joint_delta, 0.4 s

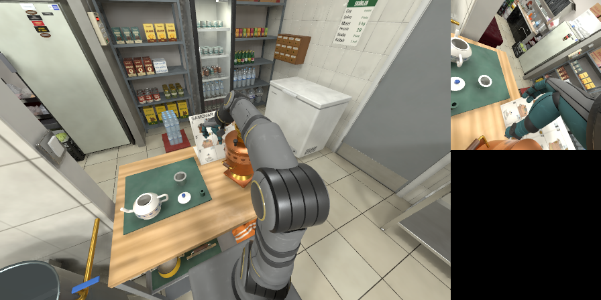R joints 36 0 21 96 29 54 -59, 499 -38 1181, 10 -7 -99, 86 51 5, 58, tips 13 -2 104, 18 69 106, 4 69 105. Torso joints 579. Base. Camera 16 124 1559, 68 -31 -66, -42 -91 0

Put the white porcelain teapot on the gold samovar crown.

R466545530533630539319474t500518500i500490500m500491500 B500500500
